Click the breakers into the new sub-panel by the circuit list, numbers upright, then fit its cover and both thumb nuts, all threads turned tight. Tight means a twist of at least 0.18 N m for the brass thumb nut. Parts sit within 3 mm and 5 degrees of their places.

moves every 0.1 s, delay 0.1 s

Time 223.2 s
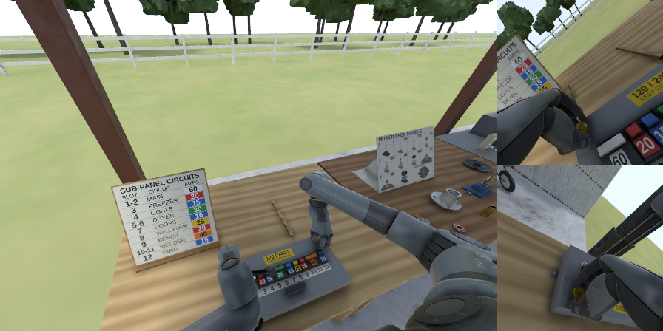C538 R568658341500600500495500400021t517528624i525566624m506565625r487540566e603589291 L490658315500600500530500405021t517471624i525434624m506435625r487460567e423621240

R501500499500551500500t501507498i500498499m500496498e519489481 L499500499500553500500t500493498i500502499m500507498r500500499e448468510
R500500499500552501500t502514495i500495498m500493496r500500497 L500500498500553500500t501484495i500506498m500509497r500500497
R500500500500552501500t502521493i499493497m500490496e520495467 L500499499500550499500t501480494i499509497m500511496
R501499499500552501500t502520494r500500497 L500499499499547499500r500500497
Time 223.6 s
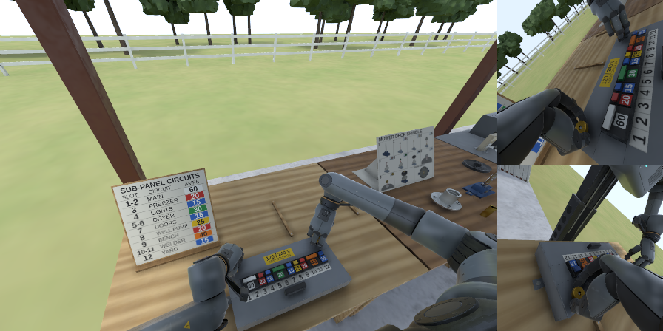C538 R568659341501600500425501434018t517529623i525564624m506563624r487540565e613582280 L490659314499600500450500413018t517469623i525435624m506435624r487460565e399604247

R500499499500552501500i499492498r500500497 L501499499500544499500r500500497
R500499499500550500500r500500497 L500499499500541499500t502482494r500500497
R500499499501547500500r500500497 L500499499499539500500r500500497
R500499499501544500500 L500499499499538500500
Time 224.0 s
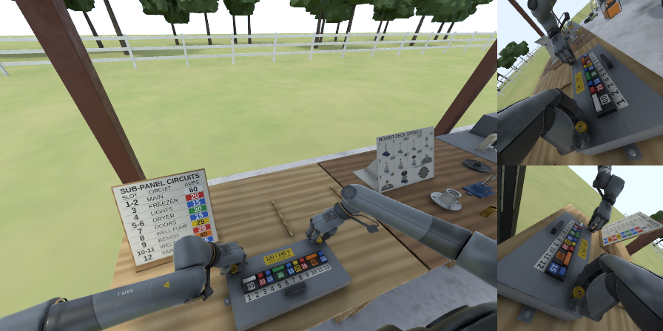C538 R568659341501600499400501495017t517530623i525564624m506563625r487540561e619579268 L489659315500600501411500454017t516470623i525436624m506436624r487460562e394589258

R500499499501540500500r500501497 L500499499499537500500r500499497
R500500499501537500500 L500500500499535500500t502484495i500506499m500508497
R499500499501536500500e503499479 L500500499499534500500t501486496r500499498
R498500499500535501500t502517494r500501499 L501499499499535500500t501484495r500499498
